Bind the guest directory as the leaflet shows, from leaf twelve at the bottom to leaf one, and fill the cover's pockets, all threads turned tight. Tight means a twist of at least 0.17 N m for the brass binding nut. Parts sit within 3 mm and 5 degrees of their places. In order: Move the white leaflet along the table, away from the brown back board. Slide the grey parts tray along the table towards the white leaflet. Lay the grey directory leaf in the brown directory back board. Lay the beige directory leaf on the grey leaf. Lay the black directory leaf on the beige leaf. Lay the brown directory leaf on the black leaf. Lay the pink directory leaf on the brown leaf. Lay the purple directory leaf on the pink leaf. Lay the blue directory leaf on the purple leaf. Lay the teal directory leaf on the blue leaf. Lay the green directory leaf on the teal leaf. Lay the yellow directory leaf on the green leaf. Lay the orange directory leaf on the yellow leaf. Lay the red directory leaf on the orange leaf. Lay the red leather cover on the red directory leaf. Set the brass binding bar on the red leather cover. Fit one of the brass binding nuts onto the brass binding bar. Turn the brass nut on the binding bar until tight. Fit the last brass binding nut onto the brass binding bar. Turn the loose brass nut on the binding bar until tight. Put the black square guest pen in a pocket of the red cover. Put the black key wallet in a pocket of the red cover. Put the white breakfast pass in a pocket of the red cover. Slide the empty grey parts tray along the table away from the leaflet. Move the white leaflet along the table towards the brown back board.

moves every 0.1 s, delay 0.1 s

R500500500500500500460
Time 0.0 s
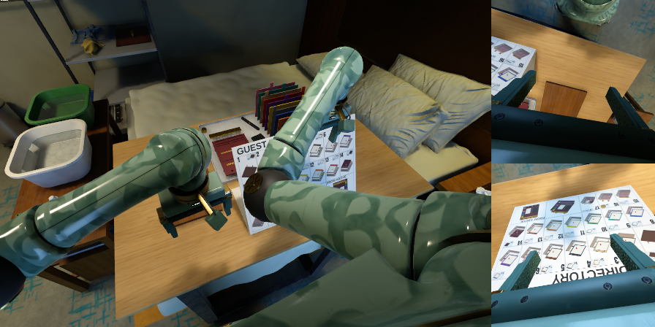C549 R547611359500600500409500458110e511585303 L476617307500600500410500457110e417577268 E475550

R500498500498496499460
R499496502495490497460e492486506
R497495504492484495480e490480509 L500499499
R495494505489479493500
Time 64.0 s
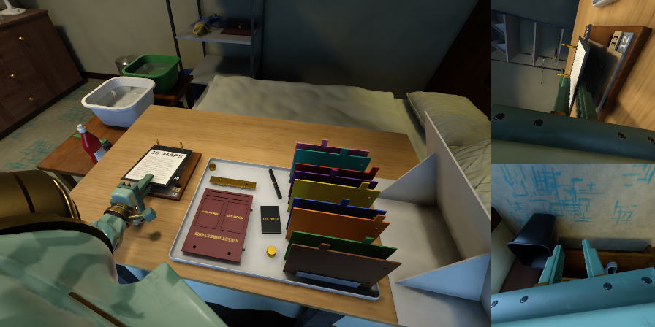C546 R580730151538591482504518598030e546609153 L429632361519515597497599485015e428608238 E539546

hold
L499500499499500501500
L499503495495500501500
L498506488492500502500
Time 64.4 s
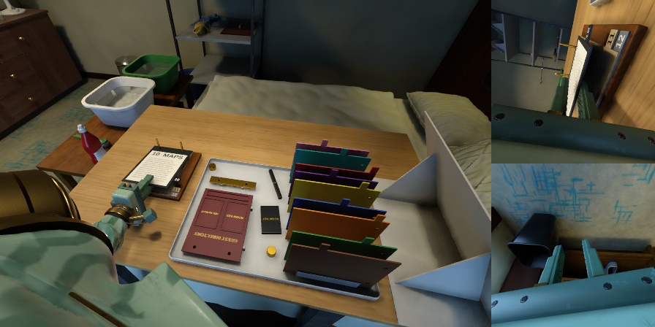C546 R580730151538591482504518598030e546609153 L428633361519517597497599483015e429609238 E539546

L496503480493500501500
L499497474494501500500
L516488472491505495500
L532480473488509490500
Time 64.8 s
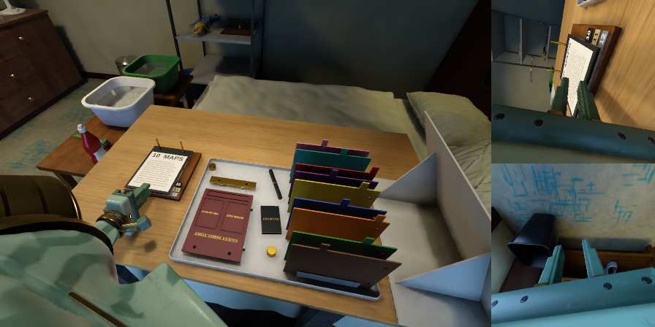C546 R580730151538591482504518598030e546609153 L428633352520527594496596473015e419601231 E539546

L540482475485512487500
L544487476484513485500e492490494
L544492477483514484500e484490501
L543495477483515484500e478490507
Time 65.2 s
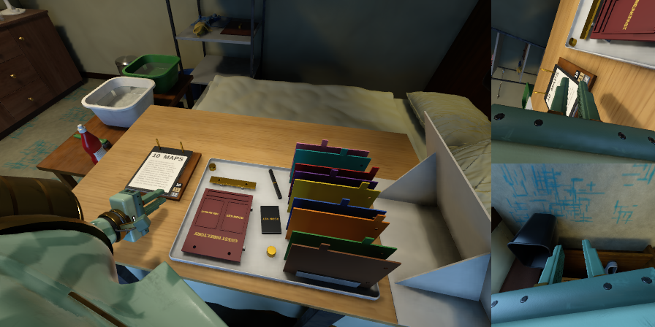C546 R580730151538591482504517598030e546609153 L448626340544542579509586449015e417596225 E539546

L542497476483515484500
L542498476483515484500
L542498476482515484500
L541497476482515484500e478497523
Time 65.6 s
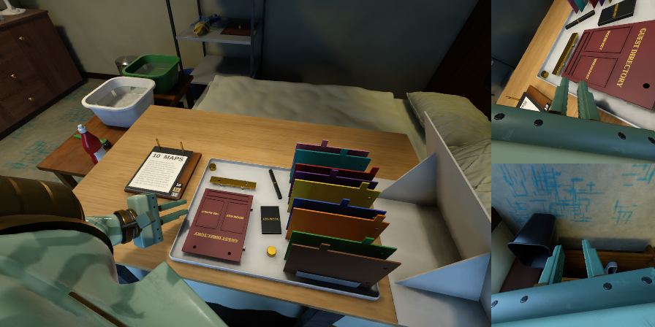C546 R580730151538591482504517598030e546609154 L465625330569546556514567427015e407592230 E539546

L540497476483515484500e483500524
L540496476483515484500e486503526
L540495476483515484500e489505528
L539495476483515484500e494508529
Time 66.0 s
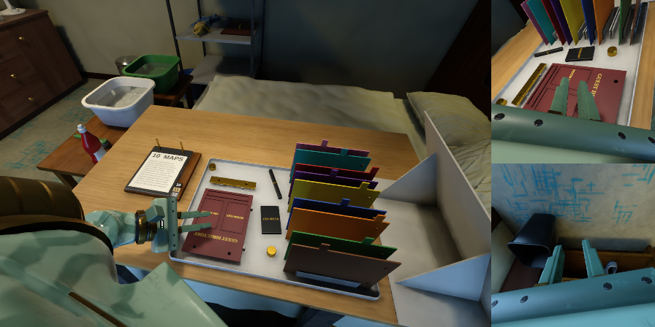C546 R580730151538591482504518598030e546609153 L480624321585541533511547412015e402592237 E539546

L539494476483515484500e499511529
L539494476483515484500e504514528
L538494477483515484500
L536493478484514484500
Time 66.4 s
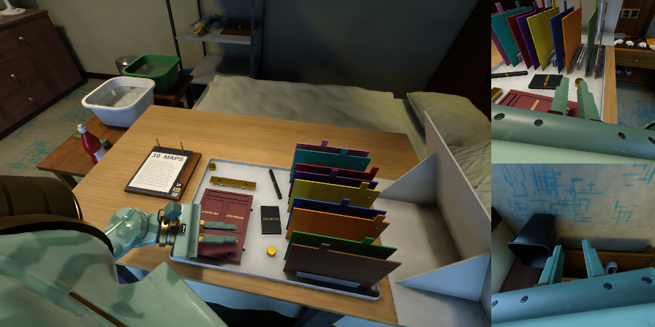C546 R580730151538591482504518598030e546609153 L499622310598522502498519402015e402598251 E539546

L532493480486513485500
L527494483488511488500
L519496489491508492500
L511497493494505495500
